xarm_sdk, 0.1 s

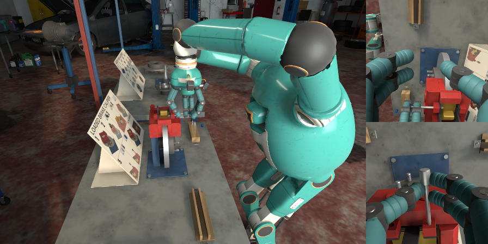R 434 -5 270, -3 0 -100, 1 100 0, 2, tips 0 -10 145, 12 10 146, -12 8 146. L 460 169 363, 1 0 -100, 100 1 1, 30, tips 0 24 145, 12 -23 147, -12 -23 147. Base. Camera 525 795 686, -8 -87 -49, -100 9 -1
right.set_servo_cartesian([433.9, -5.3, 270.4, -180.0, -1.7, 179.5])
right.set_gripper_position(17)
right.move_thumb(0.0, -10.4, 145.0)
right.move_index(11.5, 10.4, 146.2)
right.move_middle(-11.5, 8.0, 146.1)
left.set_servo_cartesian([460.1, 169.0, 362.7, 179.6, 0.1, 90.3])
left.set_gripper_position(200)
left.move_thumb(0.0, 23.9, 145.2)
left.move_index(11.5, -22.8, 146.7)
left.move_middle(-11.5, -22.9, 146.7)
base.move(0.0, 0.0, 0.0)

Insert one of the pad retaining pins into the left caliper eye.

right.set_servo_cartesian([438.4, -4.7, 270.4, -180.0, -1.7, 179.5])
right.set_gripper_position(0)
right.move_thumb(0.0, -3.2, 142.0)
right.move_index(11.5, 3.2, 143.2)
right.move_middle(-11.5, 2.8, 144.0)
left.set_servo_cartesian([460.2, 169.1, 362.5, 179.7, 0.1, 90.3])
left.set_gripper_position(201)
left.move_thumb(0.0, 24.0, 145.1)
left.move_index(11.5, -23.3, 146.6)
left.move_middle(-11.5, -23.4, 146.7)
base.move(0.2, 0.0, 0.0)
